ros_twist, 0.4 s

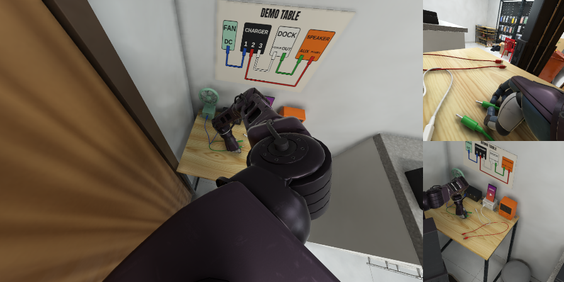R 258 -401 849, -27 -43 -86, -85 53 0, 1, tips 15 27 90, 17 44 92, 5 36 57, -8 34 51, -18 33 46. Base. Head -42 60. Camera 100 -48 1559, 37 -33 -87, -67 -74 0

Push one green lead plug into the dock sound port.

twist: {linear: {x: -0.001, y: -0.001, z: 0.013}, angular: {x: 0.00, y: -0.01, z: 0.01}}
gripper: {position: 0.000}
thumb: {thumb_x: 0.000, thumb_y: 0.000, thumb_z: 0.000}
index: {index_x: 0.000, index_y: 0.000, index_z: 0.000}
middle: {middle_x: 0.000, middle_y: 0.000, middle_z: -0.004}
ring: {ring_x: 0.000, ring_y: 0.001, ring_z: -0.005}
little: {little_x: -0.001, little_y: 0.002, little_z: -0.004}
cmd_vel: {linear: {x: 0.000, y: 0.000}, angular: {z: 0.000}}
head: {pan: 0.00, tilt: 0.00}
